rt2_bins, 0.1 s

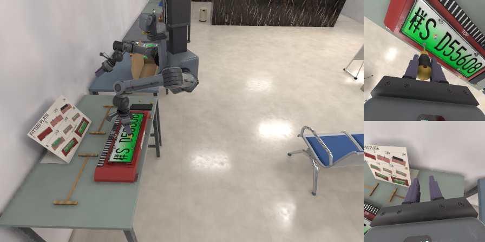R 515 -342 326, 84 -10 -53, -11 -99 0, 26. L 485 284 240, -1 0 -100, -9 -100 0, 31. Base. Camera 638 1234 1100, -37 -66 -66, -88 48 1

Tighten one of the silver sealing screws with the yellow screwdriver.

0 128 128 128 128 128 128 185 128 128 128 128 127 105 196 128 128 128
